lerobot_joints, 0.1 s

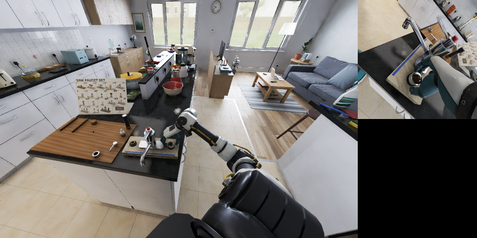R joints 9 47 109 73 -82 -36, 433 -340 56, 0 -1 -100, 60 80 -1, 46, tips 15 16 125, 24 78 126, 6 77 126, -10 40 65, -21 40 59. Torso joints 419. Base. Head -42 38. Camera 57 -63 624, 58 -52 -63, -67 -74 0
{"j1.pos": 9.1, "j2.pos": 47.1, "j3.pos": 108.8, "j4.pos": 72.5, "j5.pos": -81.9, "j6.pos": -36.1, "grip.pos": 48, "thumb_x.pos": 14.9, "thumb_y.pos": 15.8, "thumb_z.pos": 124.5, "index_x.pos": 23.7, "index_y.pos": 77.5, "index_z.pos": 125.7, "middle_x.pos": 6.0, "middle_y.pos": 77.0, "middle_z.pos": 125.5, "ring_x.pos": -10.0, "ring_y.pos": 40.4, "ring_z.pos": 65.2, "little_x.pos": -21.2, "little_y.pos": 39.6, "little_z.pos": 58.8, "t1.pos": 419.5, "forward.pos": 0.0, "left.pos": 0.0, "turn_left.pos": 0.0, "pan.pos": -42.0, "tilt.pos": 38.4}

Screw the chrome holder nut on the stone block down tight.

{"j1.pos": 19.9, "j2.pos": 41.1, "j3.pos": 97.7, "j4.pos": 78.9, "j5.pos": -100.7, "j6.pos": -61.7, "grip.pos": 49, "thumb_x.pos": 14.7, "thumb_y.pos": 15.4, "thumb_z.pos": 124.5, "index_x.pos": 23.7, "index_y.pos": 77.9, "index_z.pos": 125.7, "middle_x.pos": 6.0, "middle_y.pos": 76.8, "middle_z.pos": 125.7, "ring_x.pos": -10.0, "ring_y.pos": 40.4, "ring_z.pos": 66.2, "little_x.pos": -21.2, "little_y.pos": 38.6, "little_z.pos": 59.8, "t1.pos": 419.5, "forward.pos": 0.0, "left.pos": -0.1, "turn_left.pos": 0.0, "pan.pos": -42.0, "tilt.pos": 38.4}
